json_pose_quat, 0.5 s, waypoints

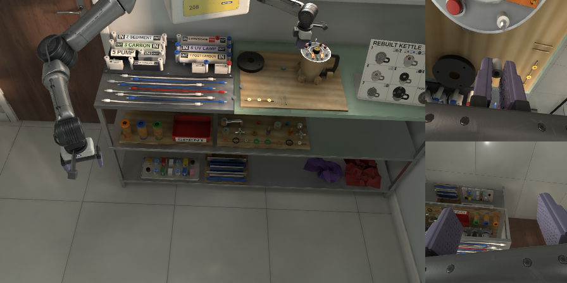R 491 -540 365, 0 0 -100, 0 -100 0, 94. L -47 489 236, 1 0 -100, 97 -25 1, 13. Base. Camera 1278 -337 1456, -57 17 -80, 26 97 2
{"right": {"position": [0.491, -0.540, 0.365], "rotation": [0.000, 1.000, 0.000, 0.000], "gripper": 0.094}, "left": {"position": [-0.047, 0.489, 0.236], "rotation": [0.003, 0.792, 0.610, 0.002], "gripper": 0.013}, "base": [0.000, 0.000, 0.000]}

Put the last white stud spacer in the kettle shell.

{"left": {"position": [-0.096, 0.590, 0.244], "rotation": [0.001, 0.729, 0.684, 0.001], "gripper": 0.009}}
